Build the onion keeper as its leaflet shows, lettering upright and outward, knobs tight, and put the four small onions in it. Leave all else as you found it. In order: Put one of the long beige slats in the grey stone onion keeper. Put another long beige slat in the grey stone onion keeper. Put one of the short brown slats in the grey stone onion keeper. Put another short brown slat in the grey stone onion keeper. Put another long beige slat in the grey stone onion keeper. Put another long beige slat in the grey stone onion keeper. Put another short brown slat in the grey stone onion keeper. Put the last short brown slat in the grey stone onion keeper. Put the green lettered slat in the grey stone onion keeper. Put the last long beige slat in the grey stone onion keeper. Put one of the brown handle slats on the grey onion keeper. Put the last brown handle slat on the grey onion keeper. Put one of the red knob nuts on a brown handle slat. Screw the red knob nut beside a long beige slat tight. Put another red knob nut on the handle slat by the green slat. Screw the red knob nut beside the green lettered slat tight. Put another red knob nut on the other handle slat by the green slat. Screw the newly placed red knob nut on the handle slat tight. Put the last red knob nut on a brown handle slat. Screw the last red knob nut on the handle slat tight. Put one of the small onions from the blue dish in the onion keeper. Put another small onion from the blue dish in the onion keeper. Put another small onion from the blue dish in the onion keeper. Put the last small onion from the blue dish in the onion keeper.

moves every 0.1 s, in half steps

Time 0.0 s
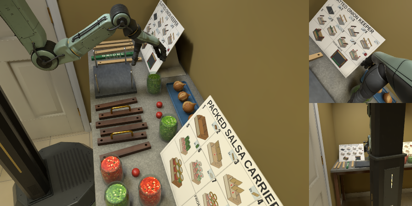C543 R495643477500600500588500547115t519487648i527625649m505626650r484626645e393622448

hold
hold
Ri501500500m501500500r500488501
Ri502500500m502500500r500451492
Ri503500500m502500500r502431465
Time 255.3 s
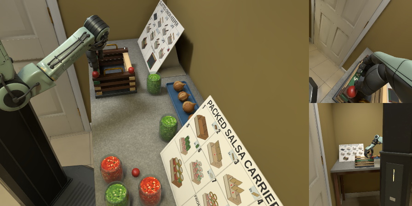C543 R437644462500600500463500593024t520540646i531583650m508583650r487549579e393611377

R522502461t494490502
R502504456t498485503
R481504457t503484503
R463504474t508487502
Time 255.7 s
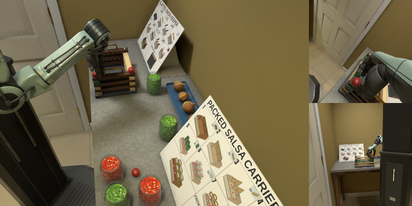C543 R437645454500600500463500593040t513524649i531583650m508583650r487549579e390610375

R462502494500496500500t510501501i500499500m500499500
R496502493500476500500t504507499i499500500m501500500
R529504483500456500500t502515498i499497499m500497499r500500499
R532504486500448500500t501522495i499492498m500492497r500500496
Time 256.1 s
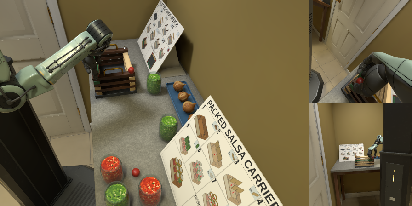C543 R436645451501600501443500582030t521532648i530581649m508581649r487549579e392611376

R516500495498450501500t501522494i499491498m499491497
R504498499498468501500t501523492i499491498m499491497r500500496
Rt500522492i499493498m500491497r500500497
Rr500500497
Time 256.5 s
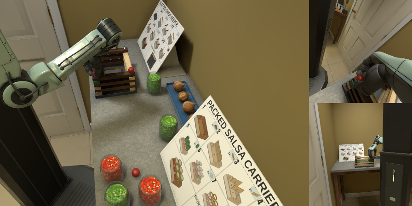C543 R438646451500600500429500570017t523539647i529574648m508577648r487549573e398611381

Rt499524491i499492498m500488496r500501497
R499498503500508500500t499525491i499491498m499487496r500501497
R498498504500520500500r500501497
R499498503500550500500t498526491r500501497
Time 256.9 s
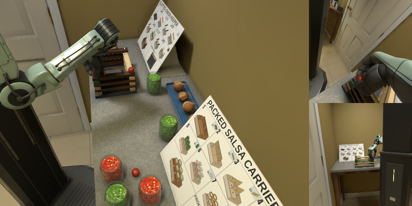C543 R437645451500600500438500578017t523538647i530572648m507576648r487550570e396611380

R501498504500578500500
R501498502502586499500r500501498
R501500502502582499500
R502500503502572499500
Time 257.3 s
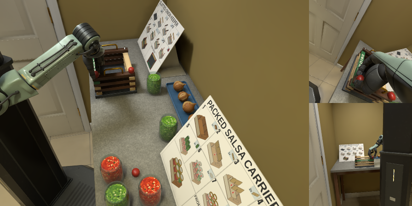C543 R437645451499600500495500600016t523539648i530573648m507577649r487551567e382609368

R503500501501562497500
R503500501499558498500
R504498499500556500500
R504498499502552499500
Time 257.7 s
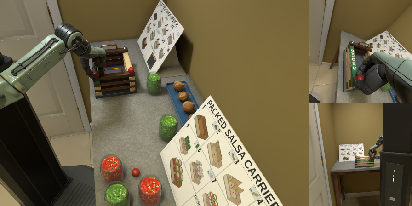C543 R437645452499600500539501592016t523540648i530573648m507577649r487551567e377607358

R503500498501550497500
R503500498499550498500
R505498497500538500500t498512496i500495498m500492497
R505498497500522500500t500499500i500499500m500499500
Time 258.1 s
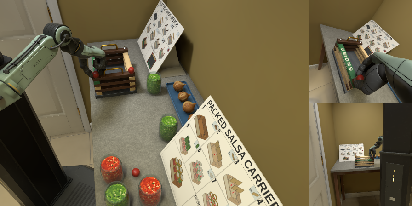C543 R437645452500600501566500576017t524539648i530573649m507577649r487551567e379606352

Ri499500500m500501500
R502500496498502501500t499500500i499501500
Rt499500500i500501500m500501500
Ri500501500m500501500
Rt499497500i500503500m500504500
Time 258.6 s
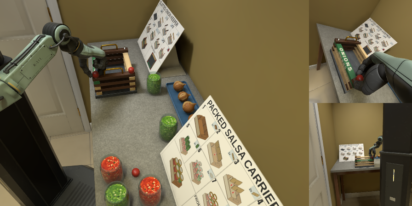C543 R437645452499600501567500574022t524537648i530576649m507579649r487551567e380606352

Rt499497499
Rt499500499i499500499m500501499
R502502499498486501500
R502502499500466500500t500502500i500498500
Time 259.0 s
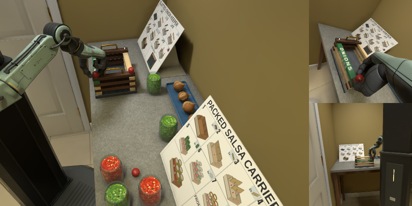C543 R437645451499600500564501577025t523535647i529578648m507581648r487551567e380606353

R501500502500454500500m500499500
R501498502500452500500t497495501i501505501m501500501r500497513
R501498502500448500500t497502500i501501501r500497512
R501500502500444500500t499514497i500495499m500495499r500499506
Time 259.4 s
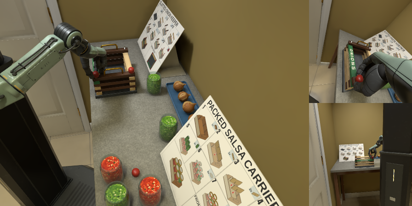C543 R438645452500600499531501595028t521534648i530580650m508581649r487548577e377607359

R503500501500444500500t501525492i499487496m500489496r500500497
R503500501501442502500t498496501i500502501m500500501r500500502
R502500503501434502500t497493501i500505501
R502500503500424500500t497492501i500506501m500503502
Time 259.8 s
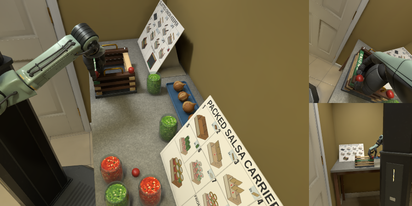C543 R438645451501600500485500599026t520534648i530578650m508579649r487548579e383609369

R502500503498416501500i500502501
R500500500498408501500t500501500i500501500m500499500
R500498500498428501500t501506500i500496500m500496500
R500498500497468502500i500494500m500494500
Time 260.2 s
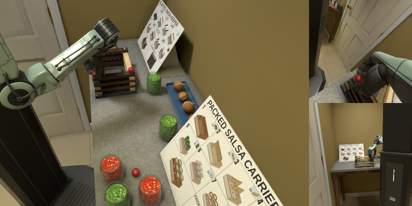C543 R438645452501600501431500572028t519533649i530580650m508579650r487548580e397611381

Rt500505500m500495500
Rt500501499i500500499m500499499
R497500499501500502500t501511497i500496498m500496498r500500498
Rt503523493i499491497m500491496r500500496
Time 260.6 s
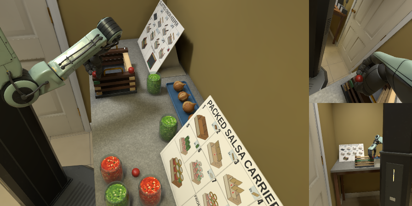C543 R438645452500600500428500570022t519534648i531575649m508575650r487548579e399611382

R500500500t504532489i498487496m499487494
Rr500500496
R498500501499504498500i498487496m499486494r500500497
R498500501499512498500r500500497
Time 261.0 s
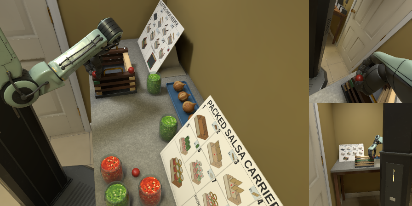C543 R438645451500600500429500571018t519537648i530574649m507574649r487548574e398611382

R498500501500538500500r500501497
R498500501500570500500t504530489r500501497
R498500501500584500500
R498500501500584500500t503529490i498488496m500488495r500501497
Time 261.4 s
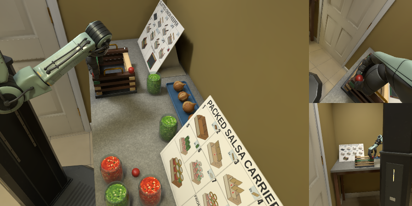C543 R438645451500600499467500594018t519536648i531573649m507574649r487549571e388610373

R498500501500578500500t503528490i498489496
R498500501501568497500t504527490m500489495r500501498
R500500500501560497500t504526491i498490497r500502499
R500500500502556499500m500489496
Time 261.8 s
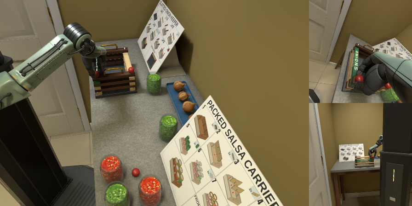C543 R438645452499600499519501598018t518536648i531573649m508574649r487551568e378608362

R500500500502554499500t504525492
R500500500501552497500
R500500500499550498500t505524492
R500500500500544500500t503517495i499493498m500492497
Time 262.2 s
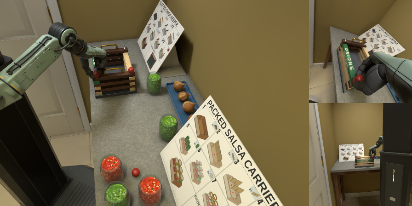C543 R438645452499600500556501583019t518537648i531574649m508575650r487552568e378606354

R500500500500530500500t501505499i500498499m500497499
R500500500500514500500t500499500i500501500m499500500
Rm499500500
Rt501500500i499501500m500501500
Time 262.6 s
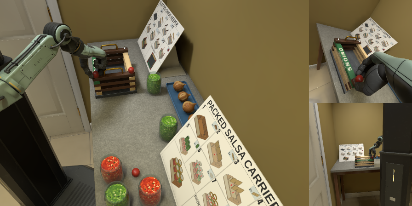C543 R438645452499600500567500574023t517534649i531575649m508576650r487552568e380606353

Rt501500500i500501500
Rt501497500i500504500m500503500
Rt501494499i500507500m500506499r500498504
Rt501499500i500503500m500503499r500498506
R500500500500484500500t501500500m500502499
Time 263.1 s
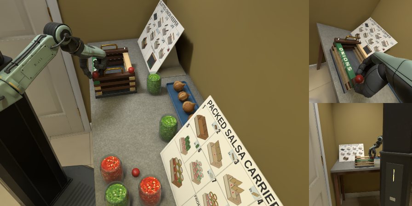C543 R438645452499600500567501574031t518530648i531581649m508581649r487551570e380606353

R500500500500462500500i500498500m500501500r500499503
R501500502500452500500t500501500m500500501r500499503
R501498502500450500500t500501500m500499500r500499504
R500500500500448500500i500501500m500498500r500499504
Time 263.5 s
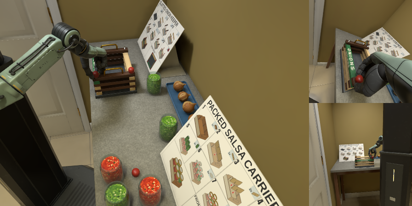C543 R438645452500600499539501592029t519532648i531579649m508581650r487549576e377607358

R500500500500446500500
R503500501501444502500r500500502
R502500499501440502500
R500500500500432500500
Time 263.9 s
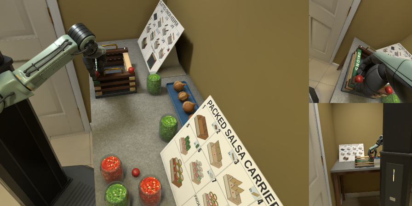C543 R438645452500600500496500600029t519532648i531580649m508580649r487548579e381609367

R500500500498424501500
R500500500498414501500
R501500502498408501500
R503500501498436501500t500504500i500497500m500496500
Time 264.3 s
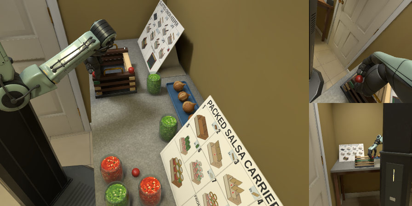C543 R438645452501600501437500577029t519532648i531580649m508580649r487548579e396611380

R500500500498476501500t501500500i500494500m500493500
Ri500491500m500496500
R497498499498500501500t500498500i500496500m500496500
Rt500503500i499500500m500499500
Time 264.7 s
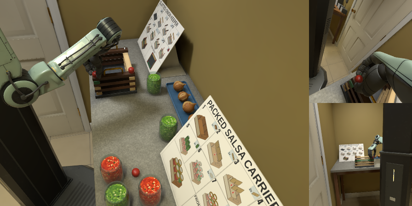C543 R438645452501600501429500570023t519532649i531574650m508574650r487548579e399611382

R502500499t501515496i499496498m500494497r500500498
Rt502526492i498490496m499489495r500500496
Rt502526492i498488496m499488495
R500500500500506500500t502526492i498487496m499487495r500500496
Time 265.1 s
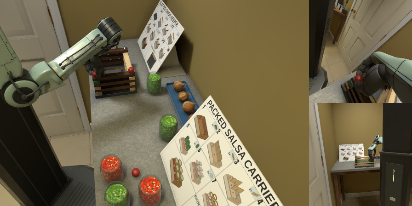C543 R438645452500600500429500570019t519536648i530574649m508573649r487549576e399611382

R498500501500516500500i498486496r500500497
R498500501500544500500t503527491m500487494r500500497
R500500500500574500500t504529490i498486495m500486494r500501497
R500500500500584500500r500501497
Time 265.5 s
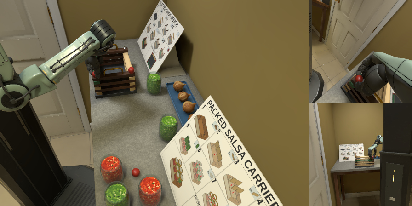C543 R438645452499600500455500589018t517536648i531572649m508573649r487549572e391611376

R500500500500582500500t506529490r500501497
R500500500499576498500r500501497
R500500500501566497500t509529490m499485493
R502500499501560497500t511529490i498488496r500502499
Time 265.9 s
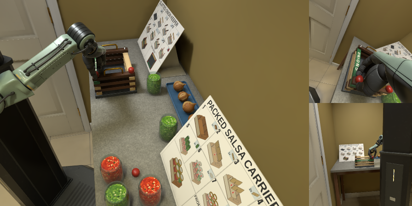C543 R438645452499600499510501599018t513536648i531571649m508574650r487550568e379608364

R502500499502558499500
R502500499502554499500
R502500499499550498500t513530490i497490496m498483493
R503500498499550498500
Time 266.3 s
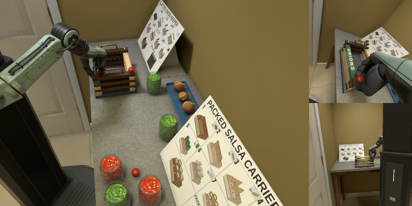C543 R437645452499600500549500587017t513536648i531570649m508575650r487552568e378606356

R503500498500544500500t509518495i498494497m499489495
R504500499500528500500t502502499i500498499m501498499
R504500499500514500500t501499500i500499500m501500500
Rt500499500i500499500m501501500
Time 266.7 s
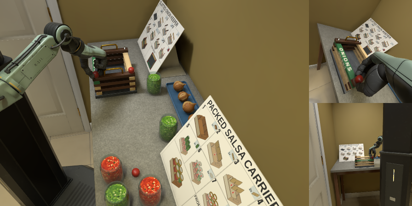C543 R438645452499600500567500574020t513535648i532572649m508575650r487552568e380606353

R499500498t501500500i499500500m501502500
Rt501500500i499501500
Rt501496500i499503500m500505500
Rt504493501i500509500m500507500r500498505
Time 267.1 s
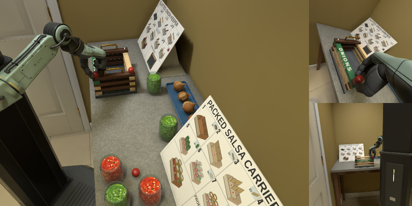C543 R438645452499600500567500574023t513534648i532573650m509577650r487552568e380606353

Rt505495501i499510500m499505500r500497508
Rt504499501i499507500r500497508
R500500500500490500500t502504500i499499500m500497500r500499505
R500500500500470500500
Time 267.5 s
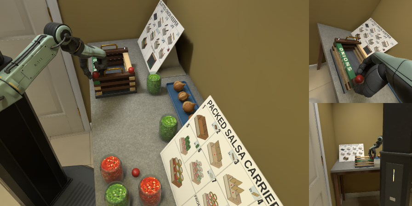C543 R438645452499600500567500575035t518529649i531583650m508583650r487548576e380606353

R500500500500456500500i500497500
R501498502500452500500t501501500r500500501
R500500500500450500500r500500502
R500500500500446500500
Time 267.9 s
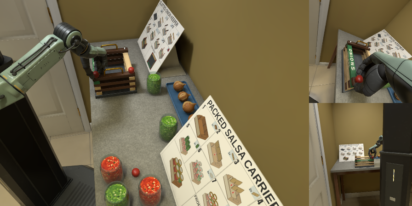C543 R438645452500600500534500594029t519532649i531580650m509580650r487549579e377607359

R500500500500444500500
R502500499500442500500
R500500500499434503500
R500500500498426501500
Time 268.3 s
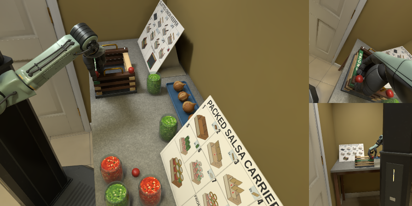C543 R438645452500600500488500599028t519532649i531580650m509580650r487549579e383609369

R503500501498418501500
R501500502498408501500
R500500500498422501500t500503500i500498500m500496500
R500500500499460503500t500505500i500495500m500495500
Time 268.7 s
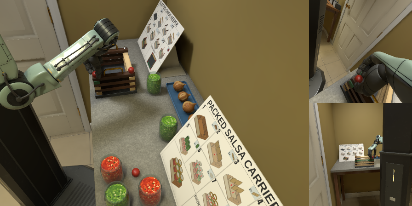C543 R438645452501600501432500573027t519533649i531579650m509579650r487549579e397611381

Ri500492500m500494500
Rt500499500i500496501m500494500
Rt501505499i500499500m499498499
Rt502518495i499495497m499493496r500500498
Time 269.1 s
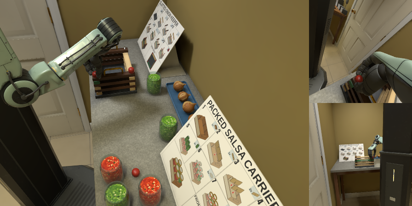C543 R438645452500600501428499570022t519533649i531574650m508574651r487549579e399611382

Rt504530490i498490495m499489494r500500496
Rt503526492i498491497m500490496
R498498501499504498500t503527491i498490497m500489495r500500497
R498498501499512498500t503529489i498488496m499487494r500500497
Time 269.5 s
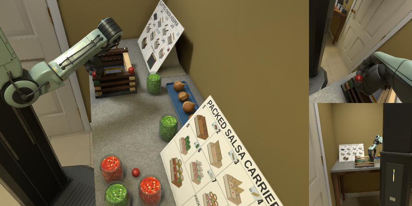C543 R438645452500600500429500571019t519536648i530574649m508574650r487549575e399611382

R498500501500530500500t504531489i498487496m499486494r500500497
R498500501500562500500r500500497
R498498501500584500500r500501497
R500498500500586500500t509531489r500501497
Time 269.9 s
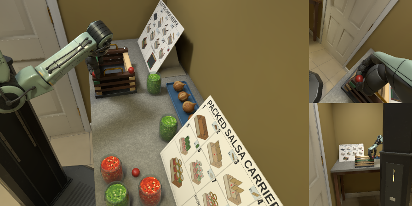C543 R438645452499600499464501593017t512537648i531572649m508574650r487549571e389610374

R501498502502580499500
R503498501501570497500t517530489i498491496m498483492r500501498
R500498500501562497500
R499498498501558497500t520529489i497489495m499486493r499501498
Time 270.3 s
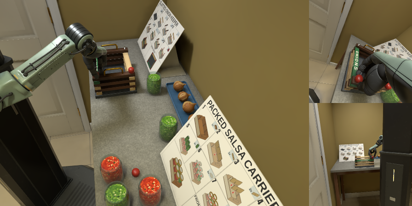C543 R439646452499600499517501599014t510539647i531573649m507570648r487550568e379608363

R494496499502554499500i497486495m500491496r499501499
R491496501500552500500
R489496502500550500500t519526491i497483494m500496499
R492496503499548498500t515521493i497486495m500498499
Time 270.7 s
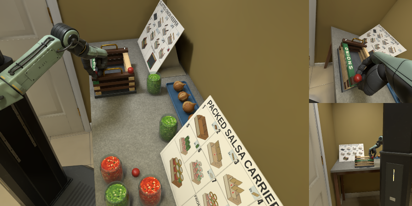C543 R438646451499600500554501584010t510541646i531574649m507566646r486551567e378606355

R495496503499534498500t507508498i499495498m500498499
R497496502500518500500t502500500i500501500m499498499
R497496502501512502500t503499500i500502500m499498499
Rt504499500i500502500m499499499
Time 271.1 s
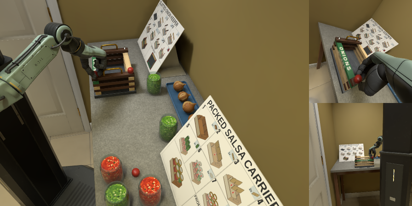C543 R438645452501600499566500575013t507540646i531575649m508568647r486551567e380606353

R497498499i500502500m499499499
Rt504499500i500503500m499500498
Rt506494501i500507501m499507500r500499503
Rt510492502m499512501r501498507
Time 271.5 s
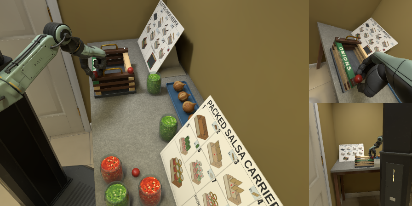C543 R438646452500600499566501575021t510535646i531580649m508571647r486551568e381606353

Rt511492502m499514502r501497508
R503498498501502502500t506497501i500499500m499512502r500499507
R503494498t501500501i500499500m500508502r500500505
R503482498m500506502r500500503
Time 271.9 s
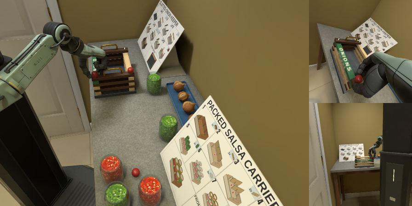C543 R437645452499600500567500574035t520529648i531582650m508585649r486549578e380606353

R503462498m500504502
R505438497m500501501
R513434491t500497500i500503500m500501500r500500501
R531454477498496501500m500498499
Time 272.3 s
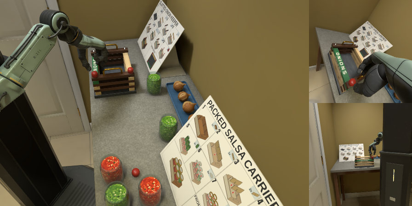C543 R438635451500600501567500574037t520530649i531582650m508589651r487548579e382607356

R548480464498494501500t500498500m500497499
R556502458500494500500
R558514457499494498500
R557518455499494498500
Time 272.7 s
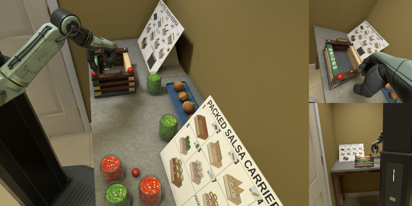C543 R451632442499600500564500577039t519527649i531585650m508586650r487548580e377608363

R556518454499494498500
R556518451499494498500
R557520448499494498500
R556522444498494501500
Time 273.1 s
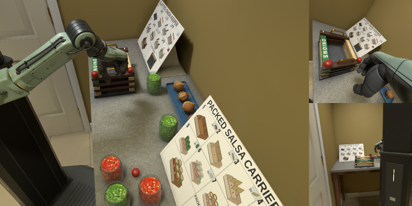C543 R463636431500600500559500580039t519527649i531585650m508586650r487548580e376608370

R555522437498492501500
R556524432499492498500
R554526426499492498500
R551526421497492499500
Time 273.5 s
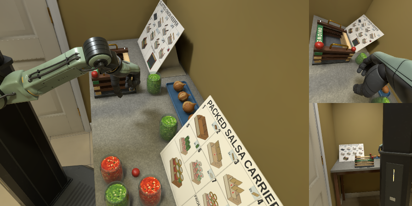C543 R475642416499600501554500584039t519527649i531585650m508586650r487548580e382610378

R551528414497490499500
R545530408497490499500
R538530405497490499500
R530530404497490499500
